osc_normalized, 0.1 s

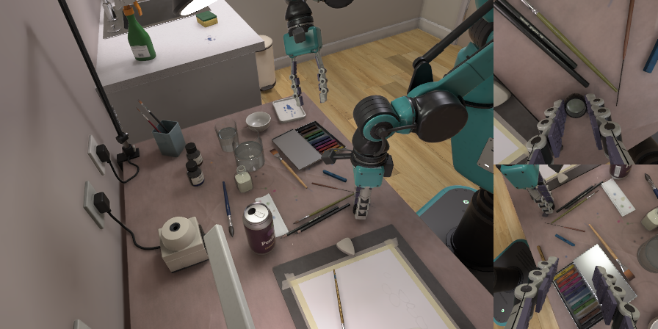R 442 -404 940, 24 44 -87, 55 -80 -25, 50. L 516 -167 775, 0 -1 -100, -70 -71 0, 28. Camera 948 117 1408, -35 -64 -69, -80 59 -14

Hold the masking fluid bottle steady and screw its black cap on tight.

[0.002, 0.002, 0.000, 0.012, -0.008, 0.014, 0.14, 0.000, 0.000, 0.023, 0.000, 0.000, 0.000, 0.64]
